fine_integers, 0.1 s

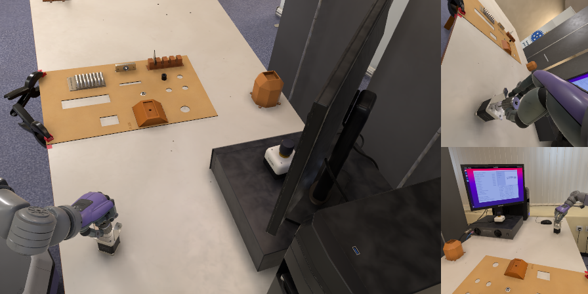R 122 -599 112, 22 -24 -95, 97 14 18, 22, tips 14 27 122, 24 63 123, 6 64 122, -8 29 64, -17 31 56. Camera -255 -962 921, 66 21 -73, 41 -90 11
12241,-59938,11157,18635,21057,-575,2189,1397,2679,12197,2355,6315,12293,576,6419,12232,-790,2861,6398,-1685,3108,5615

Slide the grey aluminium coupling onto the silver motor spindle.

12473,-59920,11006,18638,21059,-575,710,1797,4679,11497,2174,5155,12001,543,5558,11946,-817,2873,6258,-1603,3119,5673
